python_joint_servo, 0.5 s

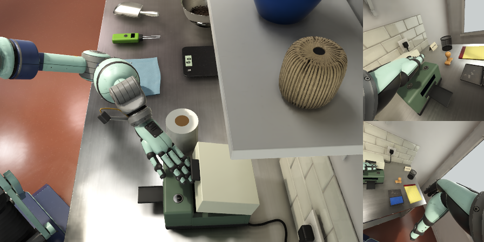R joints 136 14 -85 110 -80 94 -84, 381 46 408, 0 0 -100, 100 0 0, 96, tips 15 -12 123, 21 106 124, 4 106 125, -13 107 122. L joints 9 55 6 119 54 -73 34, 523 381 121, 16 -25 -96, -98 -15 -13, 31, tips 55 -104 74, 27 -145 95, 5 -154 102, -17 -145 98. Torso joints 460. Camera 915 84 923, -44 45 -78, 73 68 -2
right.servo_j([2.370, 0.248, -1.482, 1.913, -1.401, 1.643, -1.464])
right.gripper.move(0.096)
right.move_thumb(0.015, -0.012, 0.123)
right.move_index(0.021, 0.106, 0.124)
right.move_middle(0.004, 0.106, 0.125)
right.move_ring(-0.013, 0.107, 0.122)
left.servo_j([0.163, 0.959, 0.108, 2.071, 0.934, -1.277, 0.600])
left.gripper.move(0.031)
left.move_thumb(0.055, -0.104, 0.074)
left.move_index(0.027, -0.145, 0.095)
left.move_middle(0.005, -0.154, 0.102)
left.move_ring(-0.017, -0.145, 0.098)
torso.move(0.460)

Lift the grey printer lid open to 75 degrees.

left.servo_j([0.507, 1.009, -0.007, 1.819, 1.065, -1.366, 0.468])
left.move_middle(0.005, -0.153, 0.101)
left.move_ring(-0.018, -0.144, 0.099)
